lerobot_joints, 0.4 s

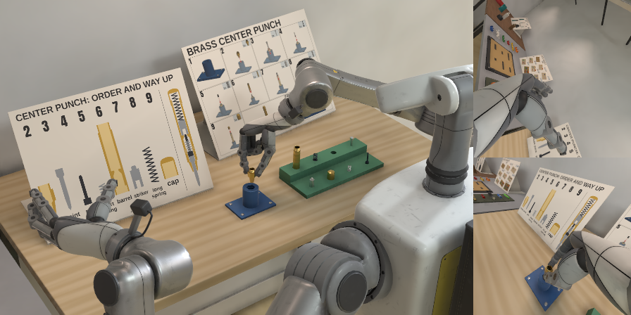R joints 61 46 -42 101 -107 68 -141, 590 -17 102, -17 33 -93, 89 46 0, 4, tips 16 35 134, 17 63 135, 7 48 68, -11 46 60. L joints -16 54 73 137 -115 67 -64, 398 493 362, 91 -40 7, -41 -91 13, 104, tips 9 10 133, 25 -112 135, 6 -113 135, -11 -113 131. Torso joints 640. Base. Camera -581 886 1072, 68 -50 -54, -59 -80 -1
{"right_j1.pos": 60.8, "right_j2.pos": 45.7, "right_j3.pos": -42.1, "right_j4.pos": 101.4, "right_j5.pos": -106.7, "right_j6.pos": 68.1, "right_j7.pos": -140.9, "right_grip.pos": 4, "right_thumb_x.pos": 16.0, "right_thumb_y.pos": 35.2, "right_thumb_z.pos": 134.1, "right_index_x.pos": 17.1, "right_index_y.pos": 62.7, "right_index_z.pos": 135.5, "right_middle_x.pos": 7.1, "right_middle_y.pos": 48.2, "right_middle_z.pos": 68.0, "right_ring_x.pos": -10.9, "right_ring_y.pos": 46.3, "right_ring_z.pos": 60.2, "left_j1.pos": -16.1, "left_j2.pos": 53.9, "left_j3.pos": 72.8, "left_j4.pos": 137.4, "left_j5.pos": -115.1, "left_j6.pos": 66.6, "left_j7.pos": -63.6, "left_grip.pos": 100, "left_thumb_x.pos": 8.8, "left_thumb_y.pos": 9.9, "left_thumb_z.pos": 133.1, "left_index_x.pos": 24.9, "left_index_y.pos": -112.5, "left_index_z.pos": 134.8, "left_middle_x.pos": 6.5, "left_middle_y.pos": -112.5, "left_middle_z.pos": 135.3, "left_ring_x.pos": -11.4, "left_ring_y.pos": -113.3, "left_ring_z.pos": 131.3, "t1.pos": 640.1, "forward.pos": 0.0, "left.pos": 0.0, "turn_left.pos": 0.0}

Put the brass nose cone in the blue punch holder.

{"right_j1.pos": 60.4, "right_j2.pos": 45.6, "right_j3.pos": -42.2, "right_j4.pos": 101.5, "right_j5.pos": -107.0, "right_j6.pos": 67.7, "right_j7.pos": -140.8, "right_grip.pos": 0, "right_thumb_x.pos": 17.0, "right_thumb_y.pos": 52.1, "right_thumb_z.pos": 128.2, "right_index_x.pos": 20.0, "right_index_y.pos": 45.9, "right_index_z.pos": 129.3, "right_middle_x.pos": 7.0, "right_middle_y.pos": 48.2, "right_middle_z.pos": 67.8, "right_ring_x.pos": -10.9, "right_ring_y.pos": 45.4, "right_ring_z.pos": 60.9, "left_j1.pos": -16.1, "left_j2.pos": 53.8, "left_j3.pos": 72.8, "left_j4.pos": 137.4, "left_j5.pos": -115.0, "left_j6.pos": 66.5, "left_j7.pos": -63.7, "left_grip.pos": 100, "left_thumb_x.pos": 8.8, "left_thumb_y.pos": 9.9, "left_thumb_z.pos": 133.1, "left_index_x.pos": 24.9, "left_index_y.pos": -112.5, "left_index_z.pos": 134.8, "left_middle_x.pos": 6.5, "left_middle_y.pos": -112.5, "left_middle_z.pos": 135.3, "left_ring_x.pos": -11.4, "left_ring_y.pos": -113.3, "left_ring_z.pos": 131.3, "t1.pos": 640.1, "forward.pos": 0.0, "left.pos": 0.1, "turn_left.pos": 0.0}
